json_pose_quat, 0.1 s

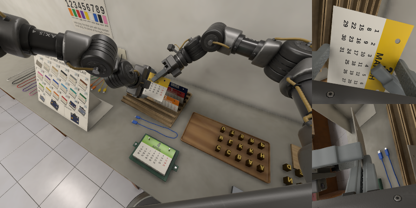R 588 -55 211, -10 80 -59, 57 -44 -69, 1. L 577 -26 194, 56 -44 -70, 56 -43 71, 104. Base. Head -6 50. Camera 127 -8 583, 64 -7 -76, -11 -99 0
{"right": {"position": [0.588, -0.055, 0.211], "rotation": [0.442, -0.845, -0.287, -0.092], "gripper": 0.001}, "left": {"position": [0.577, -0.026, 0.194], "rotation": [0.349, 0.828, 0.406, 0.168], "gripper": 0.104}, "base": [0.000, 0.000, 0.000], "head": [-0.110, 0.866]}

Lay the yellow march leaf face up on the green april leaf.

{"right": {"position": [0.588, -0.055, 0.210], "rotation": [0.446, -0.843, -0.287, -0.094], "gripper": 0.020}, "left": {"position": [0.577, -0.026, 0.195], "rotation": [0.350, 0.827, 0.406, 0.168], "gripper": 0.098}, "head": [-0.111, 0.866]}
